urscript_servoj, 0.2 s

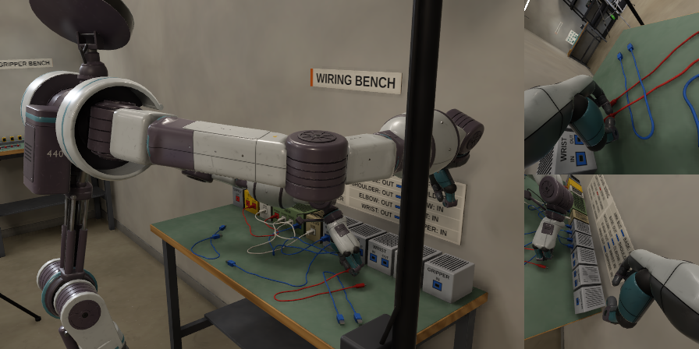R joints 88 67 -75 70 -72 61 122, 762 -584 305, 15 -13 -98, 63 77 0, 14, tips 24 34 133, 26 83 136, 9 55 93. L joints 71 -2 -84 60 -96 45 121, 679 -334 28, 28 -10 -96, 27 96 -2, 0, tips 24 -44 133, 28 -71 135, 9 -54 82. Torso joints 557. Base. Camera -370 -1276 739, 58 77 -27, 80 -60 -2
servoj([1.5362, 1.1731, -1.3171, 1.2209, -1.2582, 1.0609, 2.1234]) # right
rq_move(224) # right
set_thumb([0.024, 0.034, 0.133]) # right
set_index([0.026, 0.083, 0.136]) # right
set_middle([0.009, 0.055, 0.093]) # right
servoj([1.2457, -0.0304, -1.4658, 1.0391, -1.6825, 0.7789, 2.1034]) # left
rq_move(255) # left
set_thumb([0.024, -0.044, 0.133]) # left
set_index([0.028, -0.071, 0.135]) # left
set_middle([0.009, -0.054, 0.082]) # left
set_torso([0.557])
set_base([0.000, 0.000, 0.0000])

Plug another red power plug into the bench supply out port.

rq_move(225) # right
set_thumb([0.024, 0.033, 0.133]) # right
set_index([0.025, 0.082, 0.135]) # right
servoj([1.2501, -0.0287, -1.4645, 1.0448, -1.6815, 0.7841, 2.1090]) # left
set_thumb([0.025, -0.047, 0.131]) # left
set_index([0.028, -0.067, 0.133]) # left
set_middle([0.009, -0.054, 0.079]) # left
set_base([0.000, 0.000, -0.0002])
